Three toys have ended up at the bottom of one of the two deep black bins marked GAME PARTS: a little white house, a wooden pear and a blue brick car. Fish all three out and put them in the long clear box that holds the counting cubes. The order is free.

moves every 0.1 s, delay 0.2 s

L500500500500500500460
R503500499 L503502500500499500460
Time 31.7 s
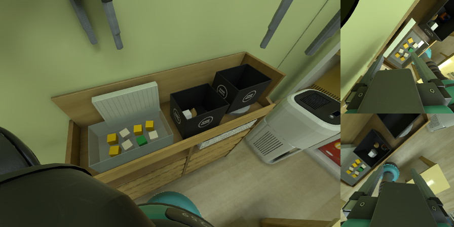C552 R566534322500600501592500462080e585487259 L454540343500600499593500462080e410497296

R508500497 L508505499500498500460
R517500493 L518511499500496500467e506503508
R526500490 L529518498500493500500
R532500488 L538524498500490500500
R533500487 L543527497500489500500
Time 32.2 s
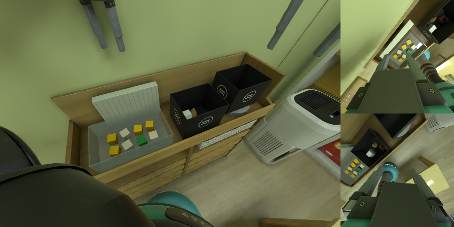C552 R573534319500600501592500462080e589488255 L461544342500600499595500468042e412497299

R528500489 L545528497500489499500
R519500493 L545528497501489499500e526503520
R510500496 L545528497501488499500e529503520
L544529497500488499500e532501518
L544528497500489499500e536500517
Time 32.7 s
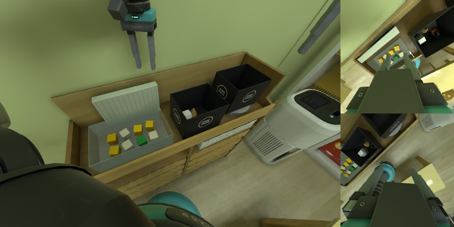C552 R585534314500600501592501462080e595490249 L485559340499600500599501488036e426496308

L544528497500489499500e538502516
L544528497500489499500
L544528497500488500500
L545528497501488500500
L545528497501489499500
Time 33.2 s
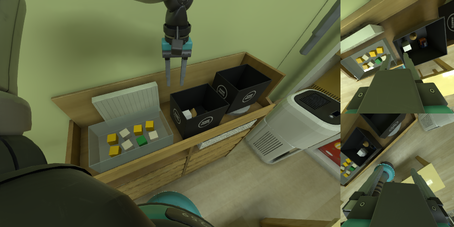C552 R585534314500600501592500462080e595490249 L509575338499600499600501510036e447498316

L545528497500489499500e544513505
L544528497500489499500e547514502
L542527497501489499500
R500499500 L539525497501490499500
L531519498500492499500
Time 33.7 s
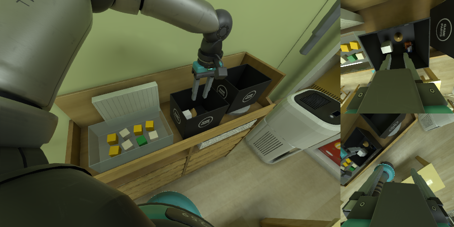C552 R585534314500600500592500462080e595490249 L532590336500600500595500530036e472506319

L521513499500495500500
L510507500
L504502500
hold
hold
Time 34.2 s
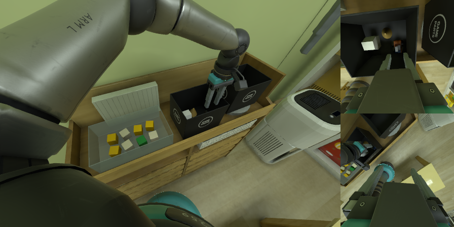C552 R585534314500600501592500462080e595490249 L542596336500600500592500538036e482512317

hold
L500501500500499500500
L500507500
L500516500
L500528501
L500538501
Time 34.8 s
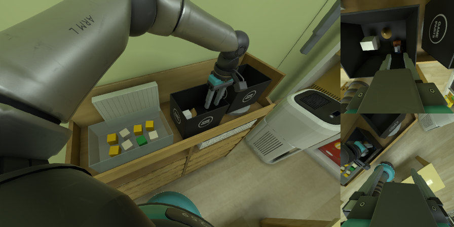C552 R585534314500600500592500462080e595490250 L542601336500600500592500539036e482514317

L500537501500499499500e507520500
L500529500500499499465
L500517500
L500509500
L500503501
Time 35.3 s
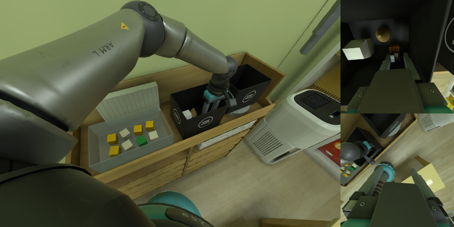C552 R585534314500600501592500462080e595490249 L542616336500600500592500540023e485524317

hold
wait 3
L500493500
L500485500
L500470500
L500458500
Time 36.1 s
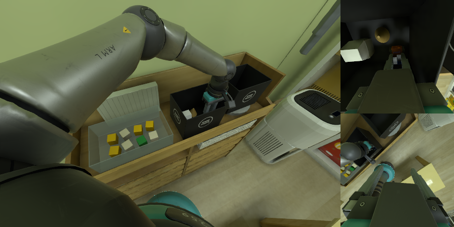C552 R585534314500600500592500462080e595490249 L542613336501600500592499540020e485522318

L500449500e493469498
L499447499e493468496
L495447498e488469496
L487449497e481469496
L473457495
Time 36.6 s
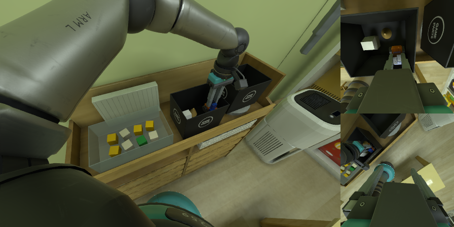C552 R585534314500600500592500462080e595490250 L542590336501600500592499540020e479506317

L461469492
L452483490
L448494490500501501500
L446501489
L446503489e449496492
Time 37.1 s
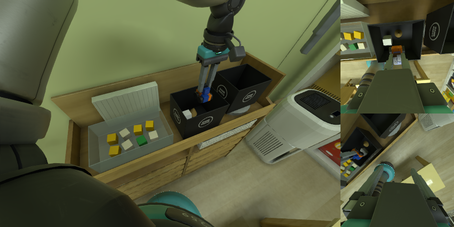C552 R585534314500600500592500462080e595490250 L523573332501600500592499539020e457495316

L446503489
L446503489e446511488
L446504489e445520486
L446504489e445526482
L446503489e446527476
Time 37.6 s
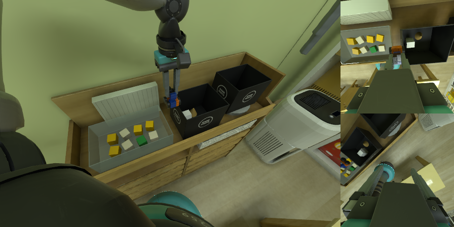C552 R585534314500600500592500462080e595490249 L492574326501600500592499539020e427499310

L446505490e450532472
L447511490e456535469
L451519490e462536467
L462529493500500501500e473533473
L474536495e484527482
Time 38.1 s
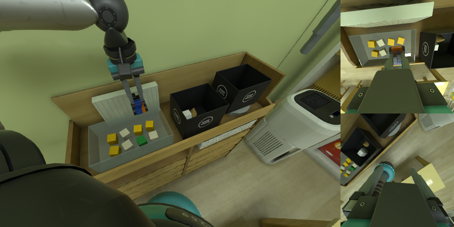C552 R585534314500600500592500462080e595490249 L466578321501600500592499538020e401516294

L487531498500500501500
L495521499
L500510500
L500503500
hold
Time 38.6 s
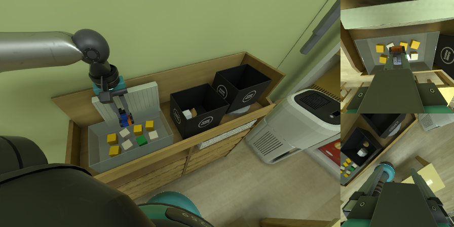C552 R585534314500600500592500462080e595490249 L457592320500600500592500538020e397524289

hold
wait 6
L500505500
L500512500
L499521500
L499526501
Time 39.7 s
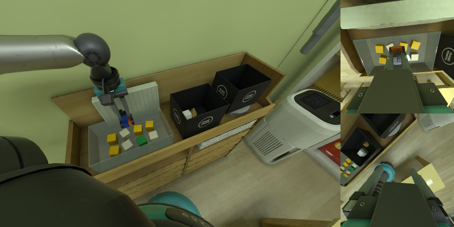C552 R585534314500600501592500462080e595490249 L457595319500600500592500538020e397524290

L499525500
L499520500
L500513500
L500507500500500500510
hold
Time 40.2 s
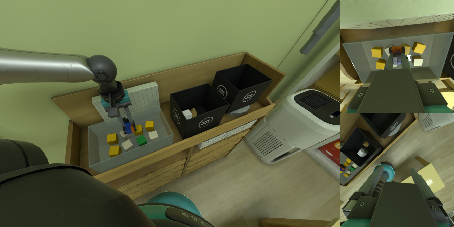C552 R585534314500600501592500462080e595490249 L456606319500600500592500538020e398526292

L500501500
hold
L500500500
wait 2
L500494500
L500486500
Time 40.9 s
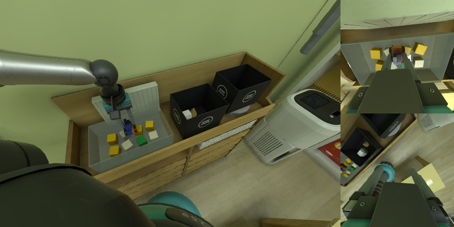C552 R585534314500600500592500462080e595490249 L456607320500600500592500538030e398526292

L500473500
L502462500
L509457503500502500500
L519459506501506500527
L533470511501510500500
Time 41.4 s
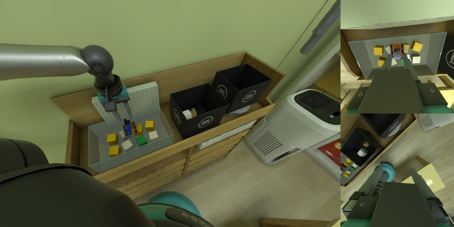C552 R585534314500600500592500462080e595490250 L457594320500600501592500538030e397524291

L543484514502513500500
L549495516503515500500
L550499517503515500500
L550500517503515500500
L550500517503516500500
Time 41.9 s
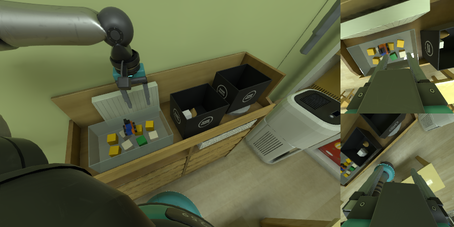C552 R585534314500600501592500462080e595490249 L477583326500600504598499517057e415514307

L550500516503516499500
L550500516503515499500
L550500516503515500500
L550500517503516500500
L549503516503516499500
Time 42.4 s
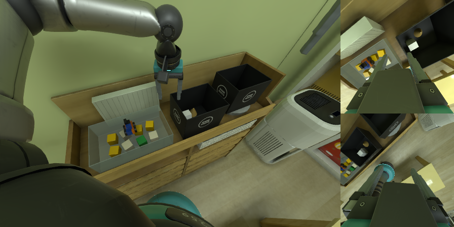C552 R585534314500600501592500462080e595490249 L504583335502600509599499489057e440512319

L546508515503514499500
L536519512503511500500
L525529509502508500500
L512527505e513511501
L503518502
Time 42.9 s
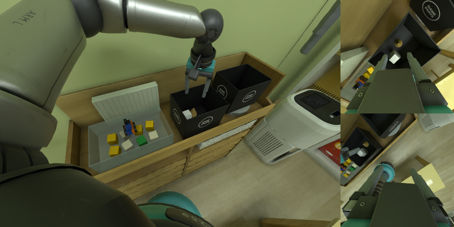C552 R585534314500600501592500462080e595490249 L527589342504599512593500464057e460518322

L500507500501500499500
L500503500
hold
hold
hold
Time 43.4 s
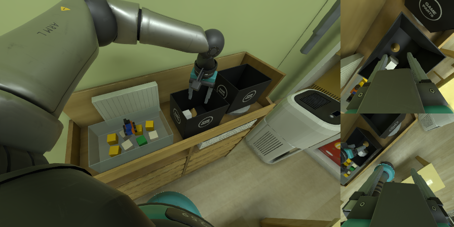C552 R585534314500600500592500462080e595490249 L529595343506599513593500462057e462519322

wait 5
L499506501
L498514503
L497528506
L498539507500501501500
L497545506
L498544505
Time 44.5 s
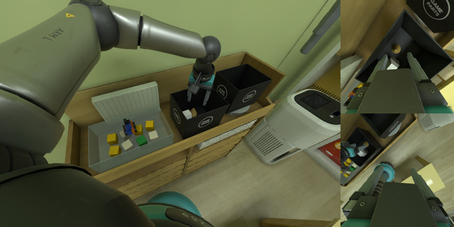C552 R585534314500600501592500462080e595490249 L528606345505599513593500462057e463526323

L499536503e506517498
L500527501
L500515501
L499508500
hold
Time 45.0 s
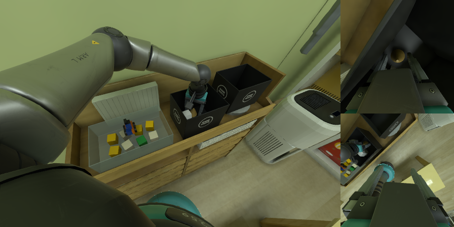C552 R585534314500600501592500462080e595490249 L528623346505599512592500462057e466535322

L500501500
hold
L500500500500500500460
L500500499500500500460
L500500500500500500460
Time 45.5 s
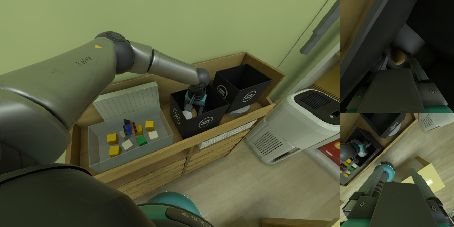C552 R585534314500600500592500462080e595490249 L528624346505599513592500462057e466535322

hold
L500500500500500500460
L500500500500500500460
L500500500500500500490
L500500500500500500490
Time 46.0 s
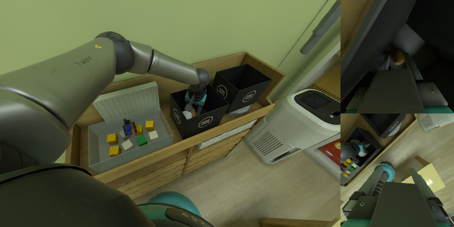C552 R585534314500600500592500462080e595490249 L528624346505599513592500462041e466535322

L500500500500500500490
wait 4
L500493500
L500484500
L500469500
L500456500
Re500500500 L501447500e492470501
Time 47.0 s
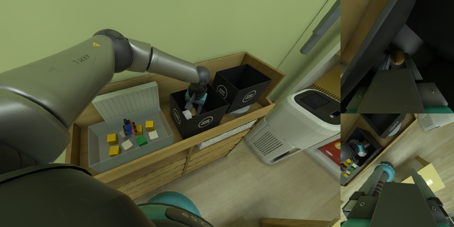C552 R585534314500600500592500462080e595490249 L528620346505599513592500462041e465532322

L499445499e493468500
L493445497
L484449494
L471460489
L459473484500499500500
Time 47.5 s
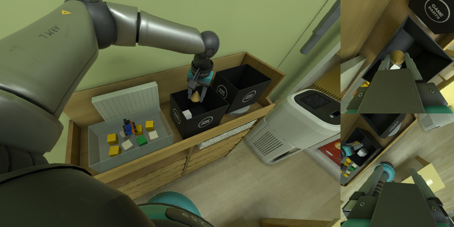C552 R585534314500600500592500462080e595490249 L526591346505599513592500462041e457516322

L451487481
L448498480e448497486
L447505480e448501482
L447507480
L448513481
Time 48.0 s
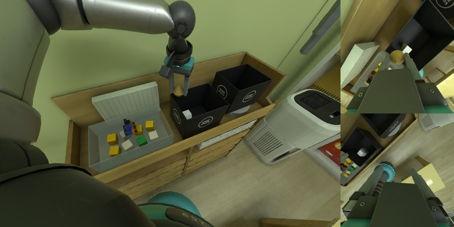C552 R585534314500600500592500462080e595490249 L499582336505599514593500462041e430512316

L452520483
L463531486
L475537490
L486532495
L495521499
